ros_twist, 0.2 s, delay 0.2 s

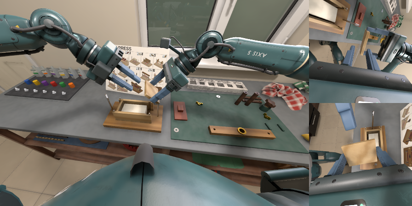R 402 -26 240, 1 70 -71, 100 -2 -1, 82. L 399 43 279, 0 -71 -71, 0 -71 71, 32. Base. Camera 110 -6 481, 69 -6 -72, -8 -100 0

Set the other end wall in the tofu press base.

right_twist: {linear: {x: 0.000, y: 0.000, z: 0.000}, angular: {x: 0.00, y: 0.00, z: 0.00}}
right_gripper: {position: 0.072}
left_twist: {linear: {x: 0.000, y: 0.000, z: 0.000}, angular: {x: 0.00, y: 0.00, z: 0.00}}
left_gripper: {position: 0.032}
cmd_vel: {linear: {x: 0.000, y: 0.000}, angular: {z: 0.00}}
